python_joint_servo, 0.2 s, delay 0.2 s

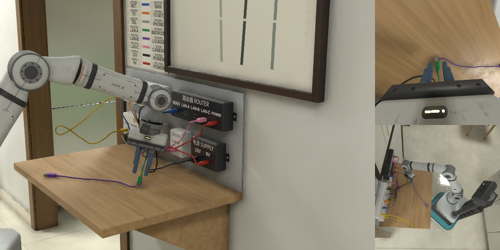R joints -27 27 84 3 81 116, 523 249 54, -22 -6 -97, -97 1 22, 24. Torso joints 264. Base. Camera 754 -1305 564, -6 97 -23, 100 6 0
arm.servo_j([-0.473, 0.475, 1.471, 0.052, 1.422, 2.032])
arm.gripper.move(0.024)
torso.move(0.264)
base.move(0.000, 0.000, 0.000)

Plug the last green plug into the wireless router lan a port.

arm.servo_j([-0.484, 0.531, 1.456, 0.085, 1.434, 2.020])
